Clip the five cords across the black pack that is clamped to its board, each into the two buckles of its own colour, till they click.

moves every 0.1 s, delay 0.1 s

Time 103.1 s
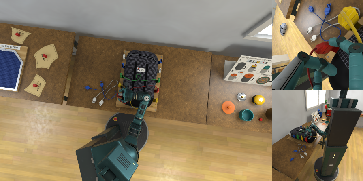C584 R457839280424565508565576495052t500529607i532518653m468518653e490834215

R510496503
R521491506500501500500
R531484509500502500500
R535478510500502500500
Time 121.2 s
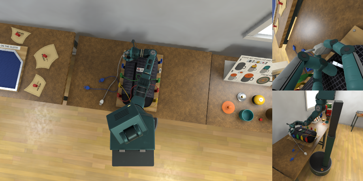C584 R468841363422562510562578493035t500530606i521512656m479512656e505802295

R498506500
R499502500
R500500500
R500498500
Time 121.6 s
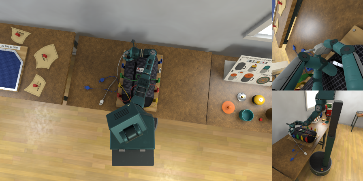C584 R468840363423563509562578492036t500530606i521512656m479512656e505803294

R500498500
hold
hold
hold
hold
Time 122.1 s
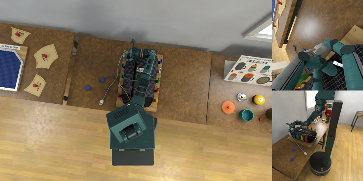C584 R468840363423563509562578492036t500529606i521512656m478512656e505803294

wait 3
Ri503502499m497502499
Ri518510500m482510500
Ri517510499m483510499
Ri517510499m483510499
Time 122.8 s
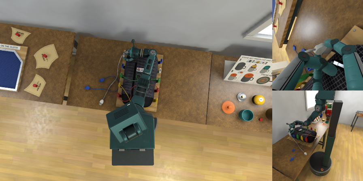C584 R468840363423563509562578492048t500529607i529517656m471517656e505803294

Ri502501498m498501498
Ri496498498m504497498
Ri493496498m507496498
hold
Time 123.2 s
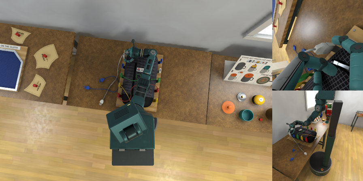C584 R468840363423563509562578492057t500530606i535520654m465520654e505803294

Rm502499499
hold
hold
R508496499
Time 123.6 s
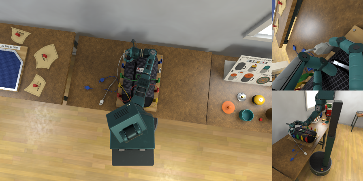C584 R468840363423563509562578492053t500529606i532519653m468519653e505803294

R517492498
R524488497
R526487497
R524488497
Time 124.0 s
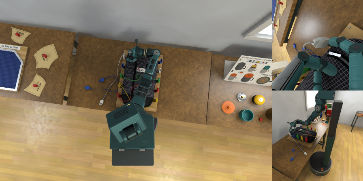C584 R477835362423563510562578492053t500530606i532519653m468519653e510802294

R519491497
R510495498
hold
hold
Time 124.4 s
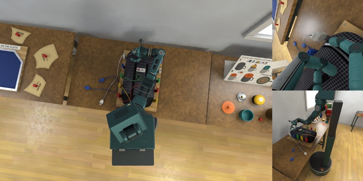C584 R482833361423563509562578492053t500530606i532519653m468519653e512801294

hold
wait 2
R500495500e500494500
R500487500e500486500
R500481500e500480500
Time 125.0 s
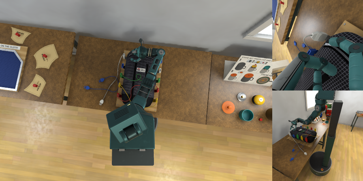C584 R482831361423563509562578492052t500529606i532519653m468519653e512798294

R500481500e500480500
R500486500e500485500
R500493500e500493500
hold
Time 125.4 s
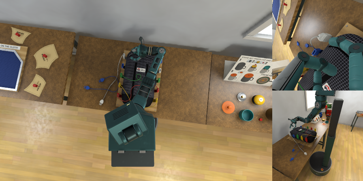C584 R482824361423563509562578492053t500530606i532519653m468519653e512792294

hold
hold
hold
R489496498505496499500
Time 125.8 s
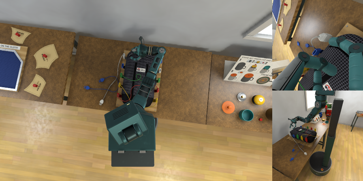C584 R482824361423563509562578492053t500530606i532519653m468519653e512792294

R476493497512492499500
R463492494518488499500
R454491490523485499500
R447492486528483499500
